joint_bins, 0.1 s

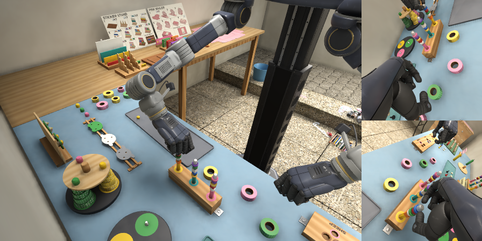R joints 4 70 -57 34 90 -84 -82, 588 -3 943, -1 3 -100, -22 97 3, 10, tips 18 29 106, 18 64 108, 7 44 74, -10 40 66, -21 39 60. L joints 80 63 -84 90 89 -67 -45, 471 320 942, 1 -2 -100, -66 75 -2, 11, tips 18 -29 106, 17 -65 108, 7 -44 74, -10 -40 66, -22 -39 60. Torso joints 630. Base. Camera 907 356 1444, -53 -58 -62, -74 67 0

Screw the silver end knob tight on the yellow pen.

129 127 128 129 128 128 129 15 128 132 129 128 125 128 128 128 128 128 128 128 128 128 128 128 128 128 128 128 128 128 29 128 128 128 128 128 128 128 128 128 128 128 128 128 128 128 128 128 128 128
